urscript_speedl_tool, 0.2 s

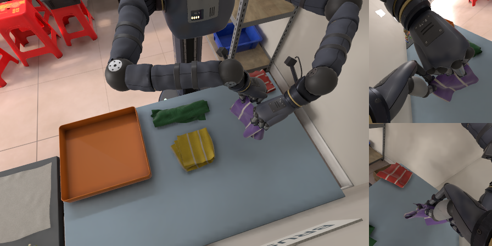R 204 648 420, 0 100 0, 96 0 27, 0, tips 14 33 125, 23 47 124, 4 47 126, -10 43 56, -22 42 51. L 230 646 329, 0 100 0, 96 0 27, 0, tips 15 -34 125, 25 -48 125, 8 -49 126, -10 -43 56, -22 -42 51. Base. Camera 847, -3 89 45, 100 3 0

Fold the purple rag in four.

speedl(in_tool([0.085, -0.064, -0.021, 0.00, -0.01, -0.02]), a=5) # right
rq_move(255) # right
set_thumb([0.000, 0.000, 0.000]) # right
set_index([0.000, 0.000, 0.000]) # right
set_middle([0.000, 0.000, 0.000]) # right
set_ring([0.000, 0.000, 0.000]) # right
set_little([0.000, 0.000, 0.000]) # right
speedl(in_tool([0.085, -0.060, -0.020, 0.00, 0.00, 0.00]), a=5) # left
rq_move(255) # left
set_thumb([0.000, 0.000, 0.000]) # left
set_index([0.000, 0.000, 0.000]) # left
set_middle([0.000, 0.000, 0.000]) # left
set_ring([0.000, 0.000, 0.000]) # left
set_little([0.000, 0.000, 0.000]) # left
set_base([0.000, 0.000, 0.00])
